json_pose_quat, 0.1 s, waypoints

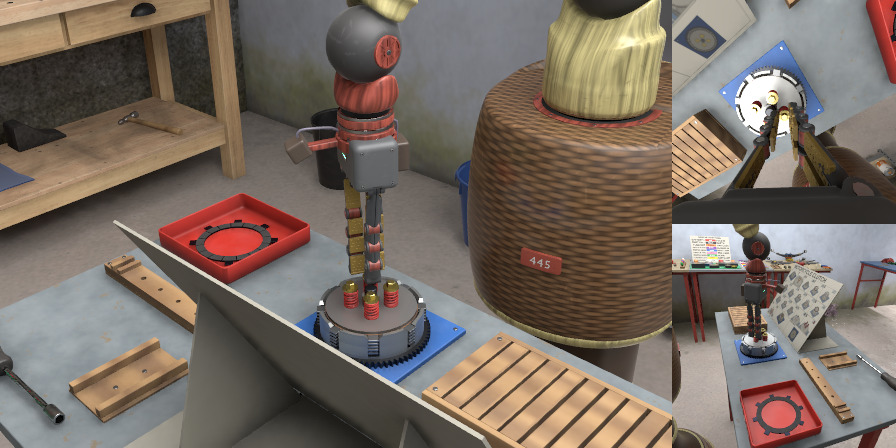R 453 -129 95, -1 1 -100, -67 -74 0, 16. Camera 1154 331 620, -71 -51 -49, -57 82 -3
{"arm": {"position": [0.453, -0.129, 0.095], "rotation": [0.001, -0.934, 0.358, 0.004], "gripper": 0.016}}

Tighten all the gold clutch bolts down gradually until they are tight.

{"arm": {"rotation": [0.002, -0.932, 0.362, 0.004], "gripper": 0.000}}
